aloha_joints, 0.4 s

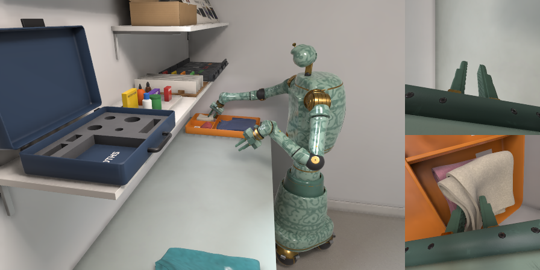R joints 59 45 -46 56 69 -64 -57, 666 -485 859, 53 -11 -84, 82 -16 54, 25. L joints 10 37 -15 135 45 -89 -38, 475 239 925, 74 -14 -65, -64 13 -76, 20. Torso joints 316. Base. Camera 582 1719 1606, 6 -92 -38, -100 -7 0
[0.170, 0.642, -0.254, 2.352, 0.793, -1.546, -0.660, 0.18, 1.038, 0.780, -0.803, 0.979, 1.206, -1.121, -0.988, 0.23, 0.316, 0.000, 0.000, 0.000]

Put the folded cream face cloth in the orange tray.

[0.169, 0.642, -0.254, 2.353, 0.793, -1.546, -0.660, 0.18, 1.044, 0.778, -0.801, 0.974, 1.221, -1.145, -0.978, 0.23, 0.316, 0.000, 0.000, 0.000]
